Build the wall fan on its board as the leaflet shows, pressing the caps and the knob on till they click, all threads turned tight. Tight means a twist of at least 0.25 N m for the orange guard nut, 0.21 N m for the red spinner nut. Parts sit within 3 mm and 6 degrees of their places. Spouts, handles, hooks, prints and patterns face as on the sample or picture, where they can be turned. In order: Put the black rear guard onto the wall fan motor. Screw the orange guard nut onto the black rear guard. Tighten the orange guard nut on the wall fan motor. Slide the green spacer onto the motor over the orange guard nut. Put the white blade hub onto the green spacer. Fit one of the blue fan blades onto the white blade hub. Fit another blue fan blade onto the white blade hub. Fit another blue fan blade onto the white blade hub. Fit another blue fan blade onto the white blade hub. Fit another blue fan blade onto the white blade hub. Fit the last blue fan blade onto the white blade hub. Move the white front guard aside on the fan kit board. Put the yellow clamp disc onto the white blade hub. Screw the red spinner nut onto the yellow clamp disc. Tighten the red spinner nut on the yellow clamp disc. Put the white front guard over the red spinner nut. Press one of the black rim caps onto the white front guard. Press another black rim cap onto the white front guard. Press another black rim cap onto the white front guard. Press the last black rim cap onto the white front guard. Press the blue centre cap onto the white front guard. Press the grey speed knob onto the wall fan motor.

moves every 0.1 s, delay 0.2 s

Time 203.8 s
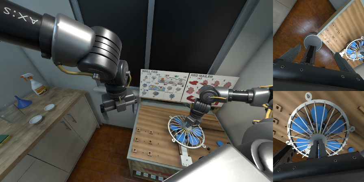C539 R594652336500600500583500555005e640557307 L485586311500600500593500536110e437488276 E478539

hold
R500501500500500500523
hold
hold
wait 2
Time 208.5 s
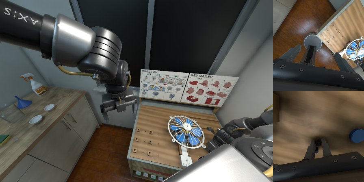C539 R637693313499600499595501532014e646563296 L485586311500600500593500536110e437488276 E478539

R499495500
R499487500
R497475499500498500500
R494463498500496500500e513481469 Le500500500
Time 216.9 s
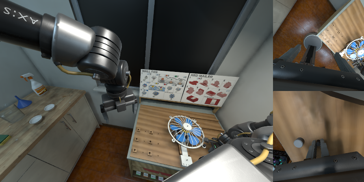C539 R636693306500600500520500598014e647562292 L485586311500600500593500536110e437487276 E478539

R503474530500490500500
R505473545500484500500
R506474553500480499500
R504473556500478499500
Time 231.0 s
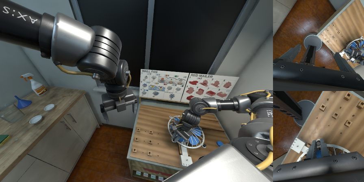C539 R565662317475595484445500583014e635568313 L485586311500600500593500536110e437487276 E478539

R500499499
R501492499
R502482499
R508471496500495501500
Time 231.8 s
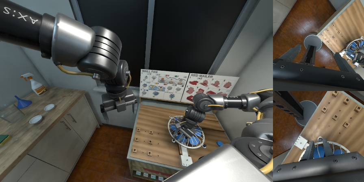C539 R570650315475595482438499579028e641562306 L485586311500600500593500536110e438487276 E478539

R555508475499476501500
R555513476499475501500
R555515476499474500500
R554516476499473500500
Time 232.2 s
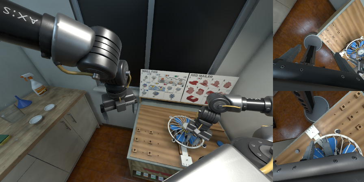C539 R590651306481595474417499556028e648556292 L485586311500600500593500536110e437487276 E478539

R554516476499472500500
R554517476499472500500
R555517477499472499500e505495486
R555516477499472499500e504496486
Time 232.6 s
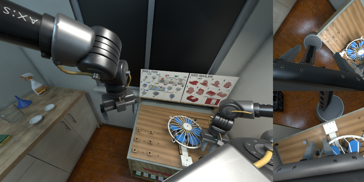C539 R611657296491594468403499524028e651552285 L485586311500600500593500536110e437487276 E478539

R554516478499471499500e504497487
R554516477499472499500e502494491
R555516478499472500500e502494491
R555516477499473499500
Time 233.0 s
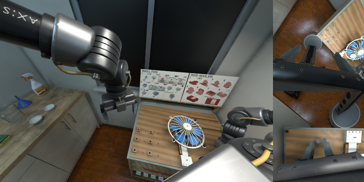C539 R632664287505594466401500486028e652551280 L485586311500600500593500536110e437487276 E478539

R555516478499474499500
R554517478499474499500
R553518479499476499500
R549520480500478499500
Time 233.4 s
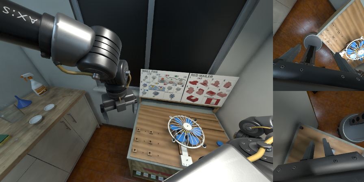C539 R653670278517593468412500453028e652549278 L485586311500600500593500536110e437487276 E478539

R545520482500480499500
R533518487500485500500e496512515
R521516492500489500500e495513517
R509510497e497508511
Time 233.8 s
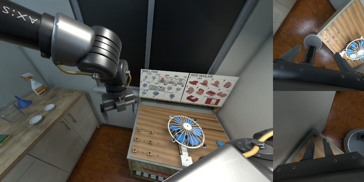C539 R672678270527593473429500430028e651552282 L485586311500600500593500536110e437487276 E478539

Re498504504
hold
R499499499
hold
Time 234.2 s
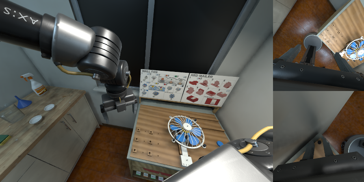C539 R676682269528593475434500425028e650554284 L485586311500600500593500536110e437487276 E478539

R499503500
R499510501
R498517502
R498521502
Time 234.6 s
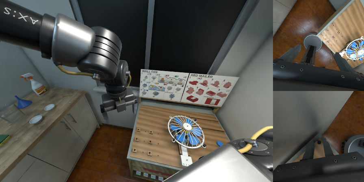C539 R676682269528593475434500425028e650556286 L485586311500600500593500536110e437488276 E478539

R499519501
R499515500
R499510500
hold
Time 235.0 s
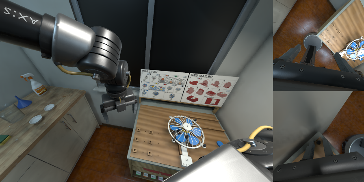C539 R675690269528593475434500425028e648563290 L485586311500600500593500536110e437487276 E478539

hold
hold
R500500500500500500472
hold
hold
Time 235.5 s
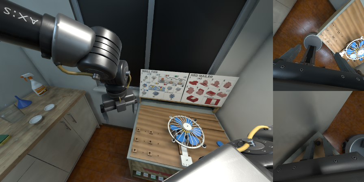C539 R675692270528593475434500425028e648565291 L485586311500600500593500536110e437487276 E478539

hold
hold
hold
R499498499
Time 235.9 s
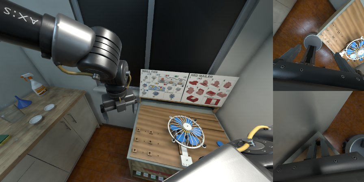C539 R675692270528593475434500425014e648565291 L485586311500600500593500536110e437487276 E478539

R499490499
R499480500500503500500
R498466501500511500500
R493456503500520500500
R487449508500528500500e507457473
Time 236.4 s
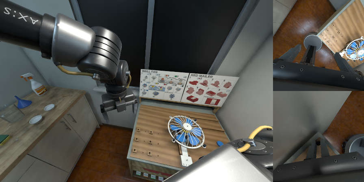C539 R675685270527593474430500429014e650558287 L485586311500600500593500536110e437487276 E478539

R479448515500533500500
R471452522500535500500
R464460529500537500500
R459469534499539501500
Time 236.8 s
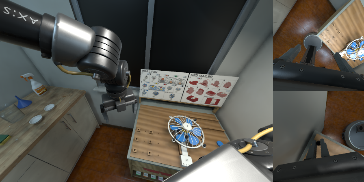C539 R668665275515593466407501462014e652543278 L485586311500600500593500536110e437487276 E478539

R455477538499540501500
R452485540499541501500
R451490542500542500500
R451493543500543500500
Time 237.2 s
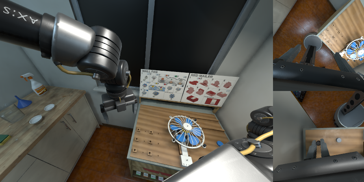C539 R651655289495593463401500513014e652542277 L485586311500600500593500536110e437487276 E478539

R451493543500543500500e500512506
R451493543500544501500e501512502
R451493544500543501500
R452493545500544501500
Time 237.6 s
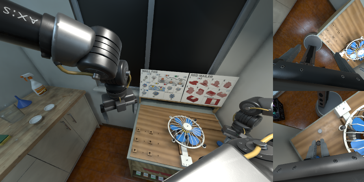C539 R633653306476593472424500565014e652546279 L485586311500600500593500536110e437487276 E478539

R453493544500543500500
R453493545500543500500
R454493545500543500500
R455492545501543500500
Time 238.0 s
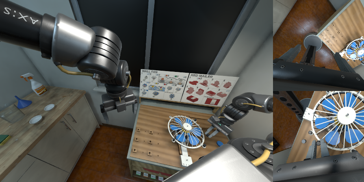C539 R615650323464593489472501596014e651549281 L485586311500600500593500536110e437488276 E478539

R455492546501542500500
R456493545500540501500
R456494545500539501500
R457496544500538500500
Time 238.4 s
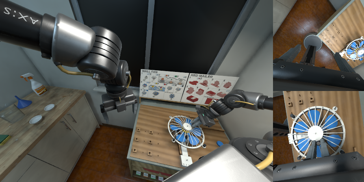C539 R598647341464593510527500596014e650553288 L485586311500600500593500536110e437487276 E478539

R458499543500536500500
R460506540500533500500
R465512536500529500500
R476517525501522500500e478516532
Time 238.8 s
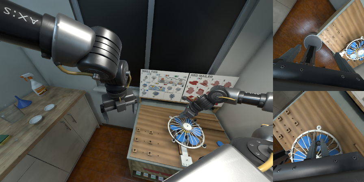C539 R582647358473593525568500573014e643560302 L485586311500600500593500536110e437487276 E478539

R488518513501515500500e486509519
R497512504501508500500
R500504500500503500500
hold
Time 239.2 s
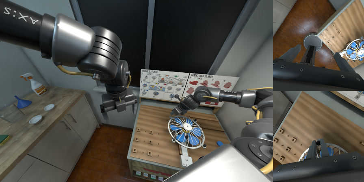C539 R575654365479593531583500555014e637565311 L485586311500600500593500536110e438487276 E478539

hold
hold
R499504500
R499509499
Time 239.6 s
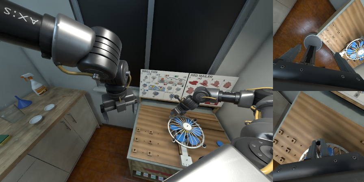C539 R575654365479593531584500555014e637565312 L485586311500600500593500536110e437488276 E478539

R499513499
R500514499501500501500
R500514499
R500513499
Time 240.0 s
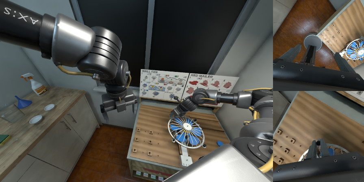C539 R575658365479593532583500555014e636566312 L485586311500600500593500536110e437488276 E478539

R500510500
R500508500
R500507499
R500508498
